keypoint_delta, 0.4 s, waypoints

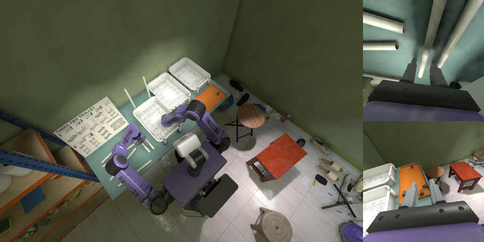R 43 1079 594, 81 34 48, 51 0 -86, 31. L -325 1236 388, 23 94 -25, 73 0 69, 35. Base. Camera 1259, -2 90 44, 100 2 0

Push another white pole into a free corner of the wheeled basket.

L503508498499500500499500500 B500500500
